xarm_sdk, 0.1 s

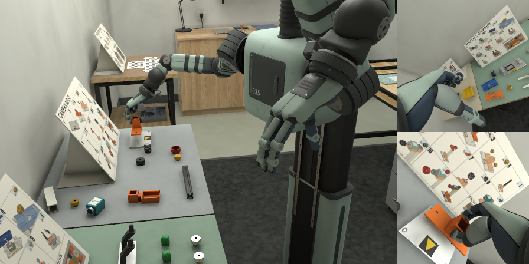R 272 -646 90, 0 0 -100, 92 -38 0, 24, tips 13 21 104, 19 58 105, 5 58 105, -8 36 47. L 397 396 442, 0 0 -100, -100 0 0, 81, tips 13 10 103, 18 -89 104, 3 -89 105, -11 -90 102. Base. Camera 750 774 710, -43 -80 -42, -87 49 -3
right.set_servo_cartesian([272.0, -646.0, 89.8, 179.9, -0.3, 67.4])
right.set_gripper_position(253)
right.move_thumb(13.0, 21.3, 104.1)
right.move_index(19.2, 57.9, 105.1)
right.move_middle(4.6, 57.8, 104.6)
right.move_ring(-8.4, 35.8, 46.8)
left.set_servo_cartesian([396.9, 395.6, 441.8, 179.9, 0.0, -90.0])
left.set_gripper_position(850)
left.move_thumb(12.6, 10.3, 103.3)
left.move_index(17.7, -89.0, 104.3)
left.move_middle(3.4, -89.5, 105.3)
left.move_ring(-10.5, -90.1, 102.1)
base.move(0.0, 0.0, 0.0)

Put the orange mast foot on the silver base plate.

right.set_servo_cartesian([272.5, -645.8, 83.9, 179.8, -0.2, 67.6])
right.set_gripper_position(100)
right.move_thumb(15.9, 50.0, 92.3)
right.move_index(17.7, 42.6, 100.2)
right.move_middle(4.7, 44.5, 99.0)
right.move_ring(-8.4, 35.3, 47.1)
left.set_servo_cartesian([396.5, 395.9, 442.0, 179.9, -0.1, -90.0])
